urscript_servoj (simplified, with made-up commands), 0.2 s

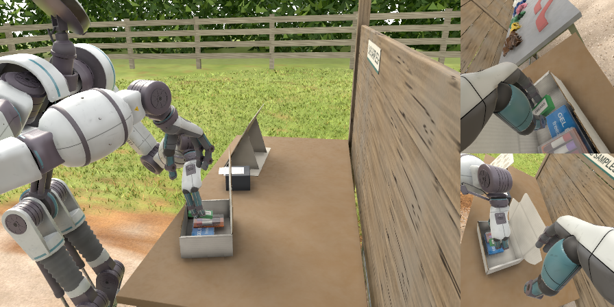R joints 72 75 -47 132 87 -65 3, 518 -239 352, 0 0 -100, 63 77 0, 80, tips 21 8 153, 30 108 154, 6 108 154. L joints 40 23 -42 124 44 -82 -28, 504 -58 121, 21 2 -98, -12 99 -1, 27, tips 22 -33 153, 29 -82 155, 6 -78 154. Torso joints 518. Base. Camera 745 -1224 758, -10 93 -34, 99 9 -3
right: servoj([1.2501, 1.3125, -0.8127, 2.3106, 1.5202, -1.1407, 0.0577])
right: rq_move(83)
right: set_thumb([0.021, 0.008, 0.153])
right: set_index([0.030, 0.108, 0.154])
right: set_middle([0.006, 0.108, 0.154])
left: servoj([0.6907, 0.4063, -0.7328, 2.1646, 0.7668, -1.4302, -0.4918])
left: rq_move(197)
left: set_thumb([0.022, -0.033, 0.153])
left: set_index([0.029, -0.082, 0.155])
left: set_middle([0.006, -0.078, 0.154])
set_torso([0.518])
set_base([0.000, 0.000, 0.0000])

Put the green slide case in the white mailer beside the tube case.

right: servoj([1.2506, 1.3118, -0.8128, 2.3106, 1.5198, -1.1418, 0.0582])
right: set_middle([0.006, 0.109, 0.154])
left: servoj([0.6771, 0.4108, -0.7380, 2.1416, 0.7600, -1.4003, -0.5124])
left: rq_move(229)
left: set_thumb([0.023, -0.045, 0.150])
left: set_index([0.030, -0.074, 0.152])
left: set_middle([0.006, -0.075, 0.152])
set_base([0.000, 0.000, 0.0001])
